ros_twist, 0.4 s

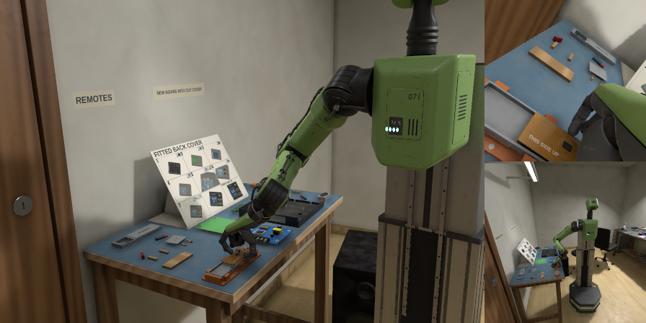R 244 -401 19, 0 0 -100, 20 -98 0, 22, tips 18 21 106, 17 72 108, 6 45 63, -10 43 56. Base. Camera 1012 341 534, -71 -67 -22, -68 74 -3

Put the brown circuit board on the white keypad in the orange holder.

twist: {linear: {x: -0.001, y: -0.002, z: 0.000}, angular: {x: -0.01, y: 0.00, z: 0.07}}
gripper: {position: 0.007}
thumb: {thumb_x: 0.000, thumb_y: 0.000, thumb_z: 0.000}
index: {index_x: 0.000, index_y: 0.000, index_z: 0.000}
middle: {middle_x: 0.000, middle_y: 0.000, middle_z: 0.000}
ring: {ring_x: 0.000, ring_y: 0.000, ring_z: 0.000}
cmd_vel: {linear: {x: 0.000, y: 0.000}, angular: {z: 0.000}}
